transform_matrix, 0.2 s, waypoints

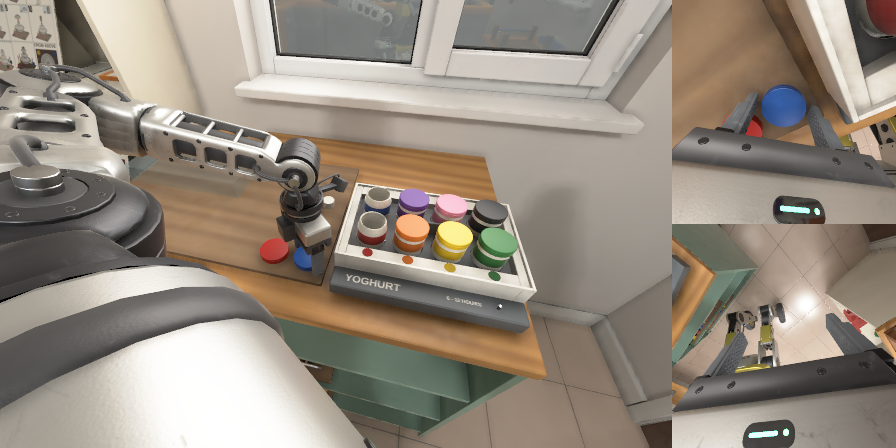R 310 -290 285, 0 0 -100, 0 -100 0, 110. L 287 332 25, 0 0 -100, -24 -97 0, 70. Base. Head 46 45. Camera 97 58 446, 49 50 -71, 72 -70 0
right matrix: 1.000 0.000 0.001 0.310 0.000 -1.000 0.000 -0.290 0.001 0.000 -1.000 0.285; gripper: 0.110
left matrix: 0.971 -0.239 -0.003 0.287 -0.239 -0.971 0.002 0.332 -0.003 -0.001 -1.000 0.025; gripper: 0.070
base: 0.000 0.000 0.000
head: 0.797 0.791

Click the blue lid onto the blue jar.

right matrix: 1.000 0.000 0.001 0.310 0.000 -1.000 0.000 -0.289 0.001 0.000 -1.000 0.285
left matrix: 0.971 -0.238 -0.004 0.287 -0.238 -0.971 0.003 0.332 -0.004 -0.002 -1.000 0.024
